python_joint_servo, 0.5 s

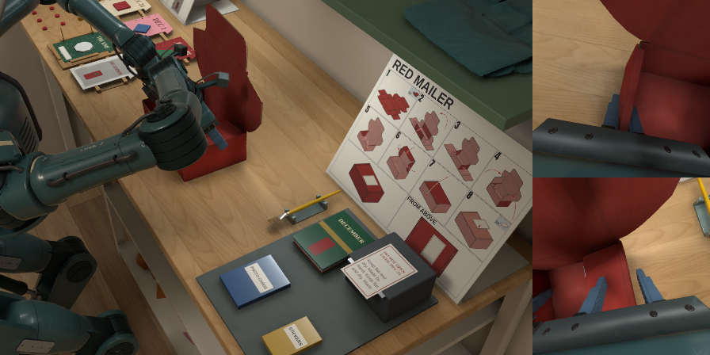R joints 117 32 -115 111 -98 68 -96, 497 -116 89, 43 -3 -90, -7 -100 0, 52. L joints 102 30 -110 105 -106 67 -103, 511 94 21, 39 -1 -92, -6 -100 -1, 9. Torso joints 265. Base. Camera 16 -1075 965, 39 61 -68, 84 -54 0
right.servo_j([2.042, 0.558, -2.012, 1.938, -1.717, 1.189, -1.674])
right.gripper.move(0.052)
left.servo_j([1.787, 0.516, -1.926, 1.831, -1.857, 1.177, -1.799])
left.gripper.move(0.009)
torso.move(0.265)
base.move(0.000, 0.000, 0.000)

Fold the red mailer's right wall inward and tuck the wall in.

right.servo_j([1.960, 0.534, -2.050, 1.929, -1.808, 1.136, -1.631])
right.gripper.move(0.042)
left.servo_j([1.783, 0.512, -1.936, 1.845, -1.899, 1.170, -1.766])
left.gripper.move(0.007)
